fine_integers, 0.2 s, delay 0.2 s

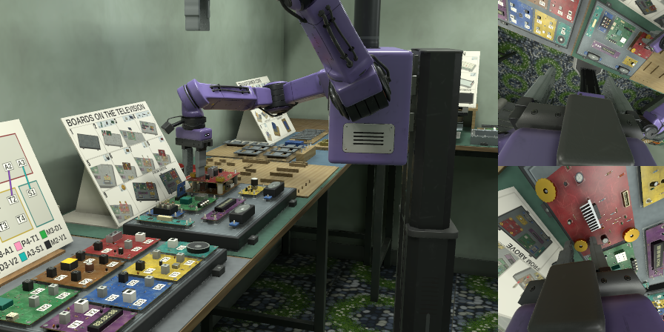R 496 -158 893, 0 0 -100, -87 49 0, 33. L 407 196 1287, 0 0 -100, 0 -100 0, 94. Base. Camera 133 1513 1275, 12 -97 -21, -99 -13 1
49583,-15832,89339,15787,-27128,12,3322,40717,19562,128709,-31414,-6,1,9400,0,0,0

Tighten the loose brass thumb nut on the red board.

49618,-15843,89354,18398,-25434,20,22,40727,19572,128687,-31420,-3,3,9400,-1,2,0
